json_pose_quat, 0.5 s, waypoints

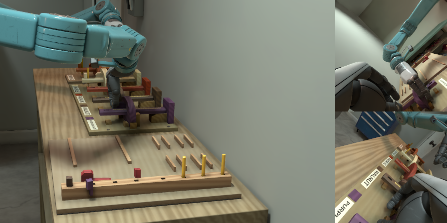R 480 -110 52, 0 4 -100, 4 100 4, 14, tips 17 27 124, 15 68 125, 6 43 74. L 517 29 165, 4 -53 -85, -6 85 -53, 5, tips 16 -37 125, 21 -56 125, 4 -57 125. Base. Camera 220 -1396 424, 30 91 -28, 95 -30 4
{"right": {"position": [0.480, -0.110, 0.052], "rotation": [0.002, -0.018, -1.000, -0.018], "gripper": 0.014, "thumb": [0.017, 0.027, 0.124], "index": [0.015, 0.068, 0.125], "middle": [0.006, 0.043, 0.074]}, "left": {"position": [0.517, 0.029, 0.165], "rotation": [0.010, -0.035, 0.961, -0.275], "gripper": 0.005, "thumb": [0.016, -0.037, 0.125], "index": [0.021, -0.056, 0.125], "middle": [0.004, -0.057, 0.125]}, "base": [0.000, 0.000, 0.000]}

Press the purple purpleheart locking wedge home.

{"right": {"position": [0.453, -0.111, 0.062], "rotation": [0.000, -0.009, -1.000, -0.019], "gripper": 0.012, "thumb": [-0.008, 0.028, 0.120], "index": [0.015, 0.067, 0.126]}, "left": {"position": [0.519, 0.029, 0.164], "rotation": [0.009, -0.035, 0.961, -0.275], "gripper": 0.006, "thumb": [0.016, -0.036, 0.125], "middle": [0.004, -0.058, 0.126]}}
